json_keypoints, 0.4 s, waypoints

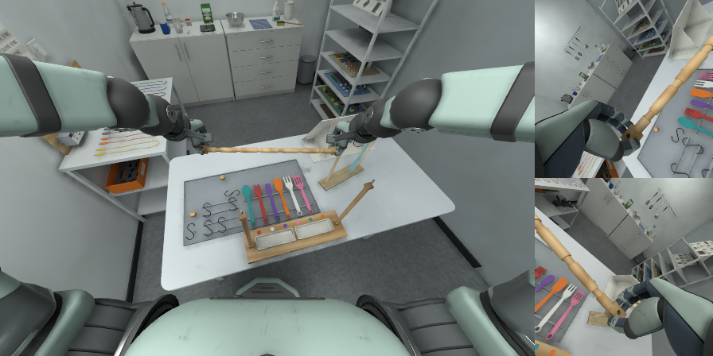R 491 -199 431, -1 0 -100, 100 -2 -1, 15, tips 13 25 104, 20 53 106, 5 53 105, -8 36 46. L 493 189 434, -1 0 -100, -100 2 1, 15, tips 13 -25 104, 20 -52 105, 5 -52 105, -8 -36 47. Base. Head 0 55. Camera 126 2 807, 57 0 -82, 0 -100 0
{"right": {"points": [492.4, -198.9, 551.1, 473.8, -199.0, 431.3, 508.6, -199.5, 431.0], "thumb": [13.2, 25.4, 104.5], "index": [20.1, 52.7, 105.5], "middle": [5.4, 53.1, 105.3], "ring": [-8.2, 35.7, 46.5]}, "left": {"points": [493.7, 189.6, 554.2, 475.6, 189.7, 434.3, 510.3, 189.1, 434.1], "thumb": [13.0, -24.9, 104.3], "index": [20.1, -52.2, 105.2], "middle": [5.0, -52.1, 105.1], "ring": [-8.4, -36.0, 46.8]}, "base": [0.0, 0.0, 0.000], "head": [0.002, 0.960]}

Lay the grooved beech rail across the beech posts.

{"right": {"points": [494.5, -199.4, 550.2, 483.3, -199.7, 430.3, 503.3, -200.0, 430.1], "thumb": [14.7, 43.0, 98.4], "index": [18.2, 43.6, 102.6], "middle": [4.4, 45.4, 101.4], "ring": [-8.2, 35.8, 46.4]}, "left": {"points": [495.4, 190.7, 552.7, 484.7, 190.8, 432.8, 504.7, 190.6, 432.7], "thumb": [13.2, -44.9, 97.3], "index": [18.0, -42.0, 101.1], "middle": [4.6, -43.0, 101.1], "ring": [-8.3, -36.0, 46.7]}, "base": [-51.3, -103.2, 0.106]}
